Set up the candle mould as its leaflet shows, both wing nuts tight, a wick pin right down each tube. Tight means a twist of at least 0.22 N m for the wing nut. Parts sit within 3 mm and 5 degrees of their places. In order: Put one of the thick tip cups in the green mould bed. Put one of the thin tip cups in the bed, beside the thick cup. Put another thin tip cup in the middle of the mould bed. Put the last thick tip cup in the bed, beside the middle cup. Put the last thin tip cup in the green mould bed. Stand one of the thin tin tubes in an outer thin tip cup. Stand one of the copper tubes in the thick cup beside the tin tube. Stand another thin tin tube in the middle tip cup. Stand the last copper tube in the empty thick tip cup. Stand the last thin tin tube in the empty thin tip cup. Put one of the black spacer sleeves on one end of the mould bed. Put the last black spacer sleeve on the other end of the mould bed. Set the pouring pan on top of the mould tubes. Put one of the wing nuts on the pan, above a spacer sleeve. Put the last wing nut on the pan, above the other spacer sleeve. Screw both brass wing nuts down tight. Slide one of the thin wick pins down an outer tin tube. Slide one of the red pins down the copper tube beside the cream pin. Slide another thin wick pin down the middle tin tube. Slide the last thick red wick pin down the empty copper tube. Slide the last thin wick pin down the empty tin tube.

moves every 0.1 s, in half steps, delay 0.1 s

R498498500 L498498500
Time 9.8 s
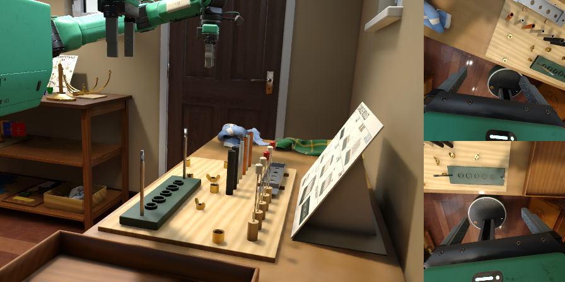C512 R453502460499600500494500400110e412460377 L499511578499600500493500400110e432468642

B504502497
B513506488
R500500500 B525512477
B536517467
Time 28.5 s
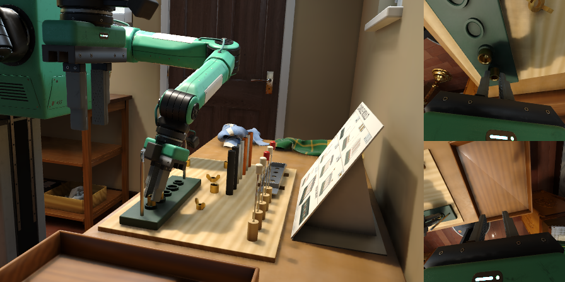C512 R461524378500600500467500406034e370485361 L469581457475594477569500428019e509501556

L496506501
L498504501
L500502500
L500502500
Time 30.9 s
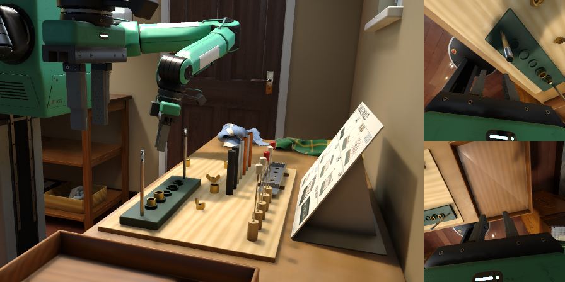C512 R461524378500600500467500406034e370485361 L468565514484599496520499402034e510482599

L527510628504538488500
L532514625502538489500
L538522624502536489500
L544532622502534487500e438512622
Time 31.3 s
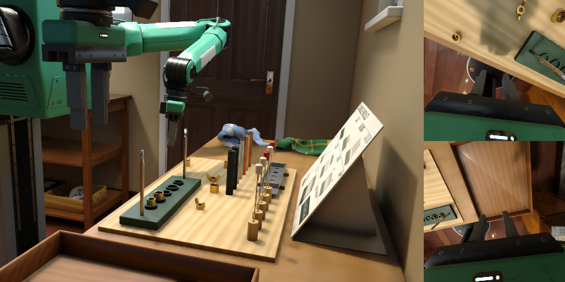C512 R461524378500600500467500406034e370485361 L475568541492600500493499400034e501482626

L545540614500534487500e432512612
L537546593499528492500e439520590
L527550563500518494500e457540558
L516542533502510495500e480544528
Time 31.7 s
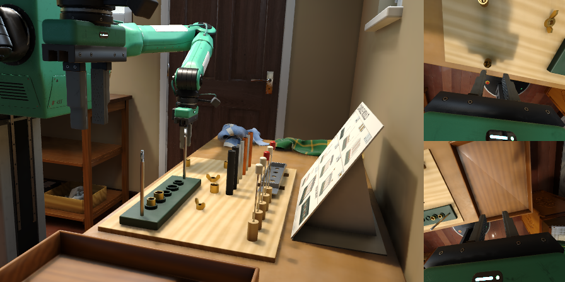C512 R461524378500600500467500406034e370485361 L483578560499600500473499404034e488487646

L507520513
hold
hold
hold
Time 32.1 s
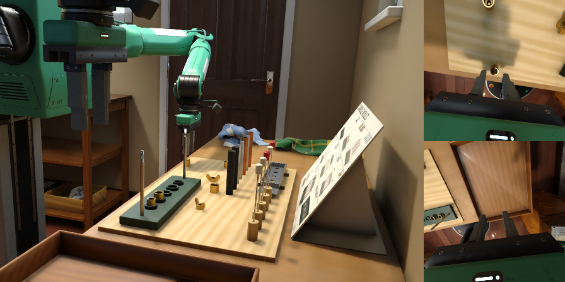C512 R461524378500600500467500406034e370485361 L484580561500600501472501404034e487490647

L496518501498500501500
L496536501
L497538503
L498528501
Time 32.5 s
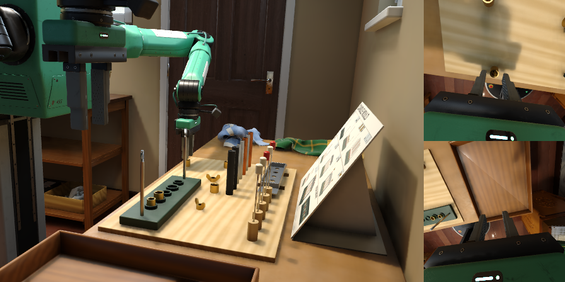C512 R461524378500600500467500406034e370485361 L484586561499600500472500404034e488493646

L496518501
L498510501
L499504503
hold
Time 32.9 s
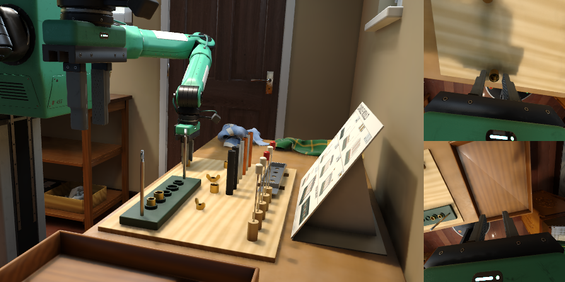C512 R461524378500600500467500406034e370485361 L483589561499600500472500404034e489494645

L499498503500500500466
hold
hold
hold
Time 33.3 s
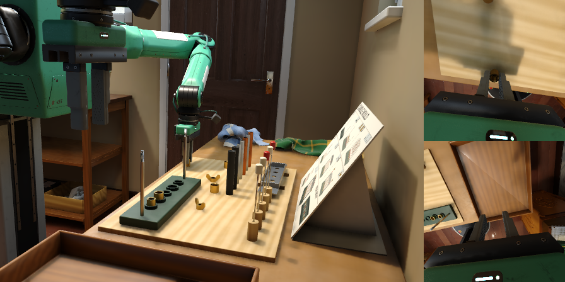C512 R461524378500600500467500406034e370485361 L483589561499600500472500404019e488494646

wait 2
L494472494500502500500
L486446479500508500500
L472434444500520500500e540468445
L459436409500534500500e569464403
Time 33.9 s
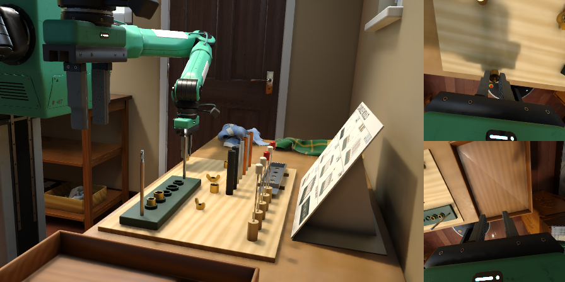C512 R461523378500600500467500406034e370485361 L481580555499600500465500406019e492490641

L456444388500542500500e578466368
L458454383500544500500e571472360
L465462379498544501500e557476352
L473468376498546501500
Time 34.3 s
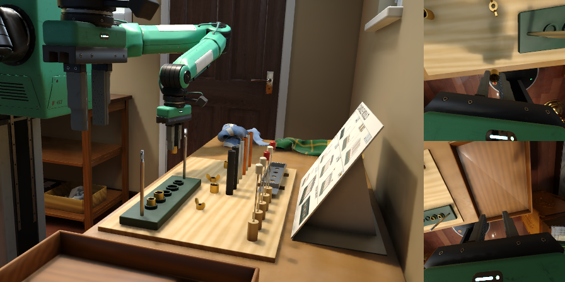C512 R461524378500600500467500406034e370485361 L472570531500600501437500422019e507483611

L483474374498546501500
L492482376498546501500
L502492374498546501500
L510502373498546501500e501504379
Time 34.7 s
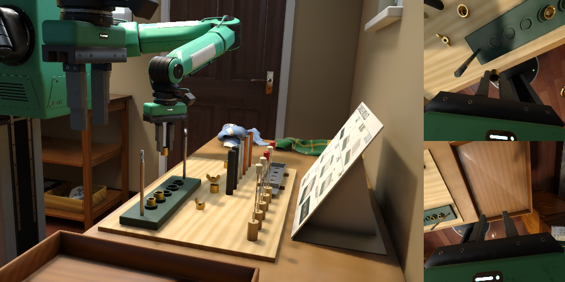C512 R461524378500600500467500406034e370485361 L470566503499600501415500448019e512482582

L518522379497544499500
L523542392497540499500
L519558427499528498500
L513558466499514498500
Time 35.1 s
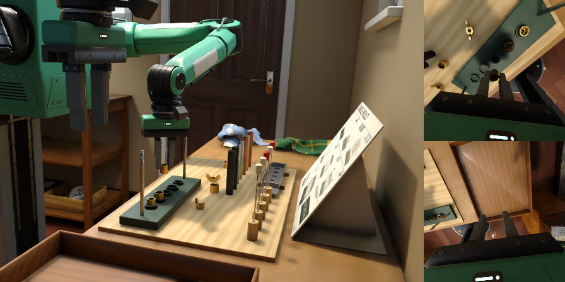C512 R461524378500600500467500406034e370485361 L474574480499600501403499474019e510488561

L507538491
hold
hold
hold
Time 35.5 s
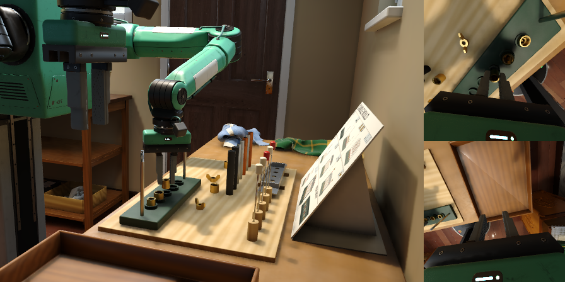C512 R461524378500600500467500406034e370485361 L475579479500600500403500476019e510491559

L501506504
L501512504
L499512504
L501508504
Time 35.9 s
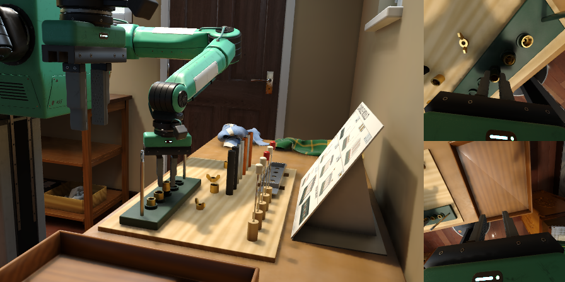C512 R461524378500600500467500406034e370485361 L475581479500600500403500476019e510492559

L499506504
L497504503
L497504503
L496506501
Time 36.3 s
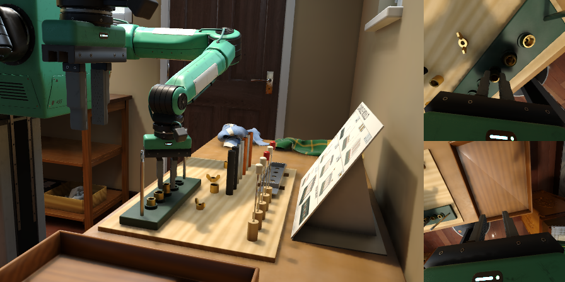C512 R461524378500600500467500406034e370485361 L475582479500600500403500476019e510493559

L498508501
L500508500
hold
L499502503
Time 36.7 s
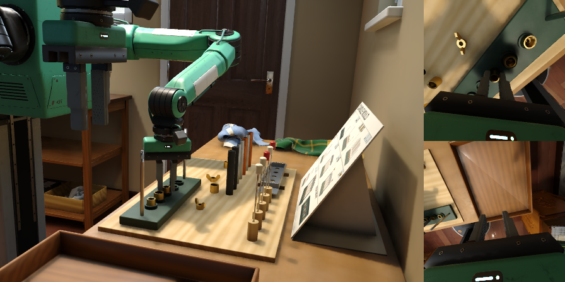C512 R461524378500600500467500406034e370485361 L475583479500600500403500476019e510494559

hold
hold
L499502503500500500511
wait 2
L499498503
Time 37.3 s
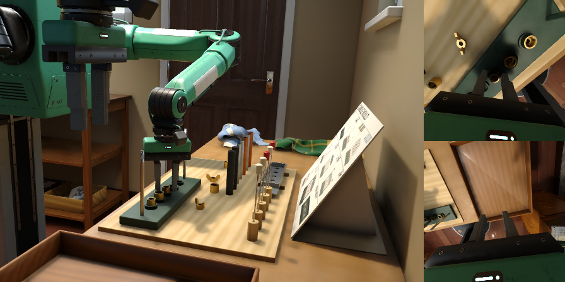C512 R461524378500600500467500406034e370485361 L475584479499600500403500476030e510494558

L499482503
L499456504
L513444512496486499500
L535450528490464497500
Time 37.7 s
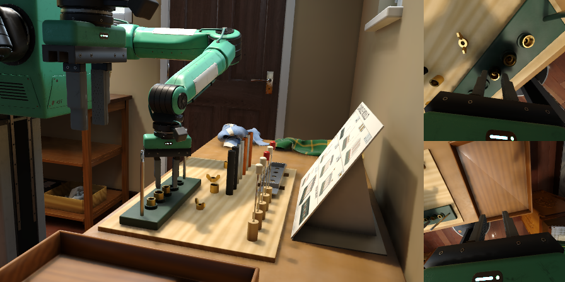C512 R461524378500600500467500406034e370485361 L475578479500600500403500475030e510490561

L556466544487446494508
L568478552487434492500
L571490555486428490500
L573496557487426488500e501492574
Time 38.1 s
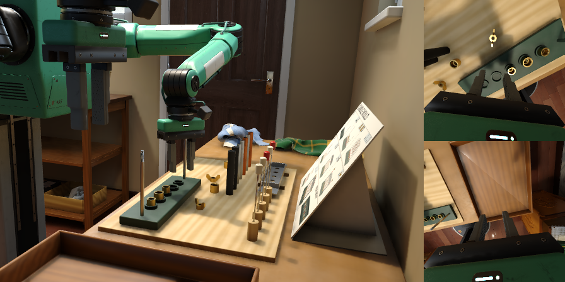C512 R461524378500600500467500406034e370485361 L488572488506599492422500438038e512487579

L573504557488428485500
L571514555492432484500
L557526546495446487500
L531538527497468492500
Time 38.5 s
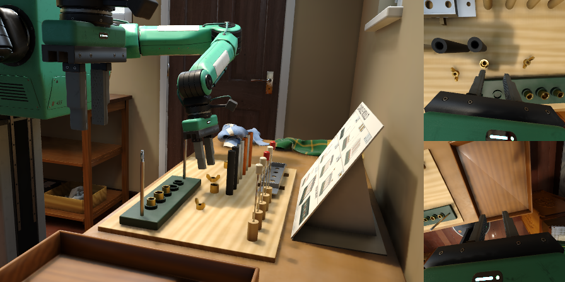C512 R461524378500600500467500406034e370485361 L503574499521597492463500407038e512488590

L511536513499486496500
hold
hold
L499498503
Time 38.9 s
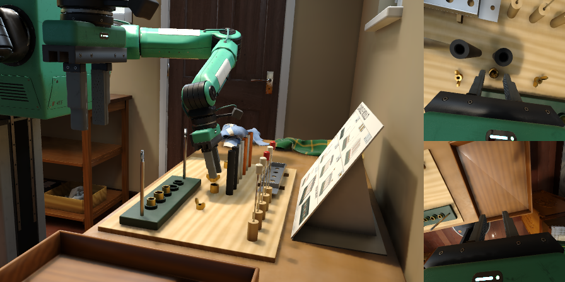C512 R461524378500600500467500406034e370485361 L506580502524597493472500404038e512491590

hold
L499510503
L498528501
L498538501
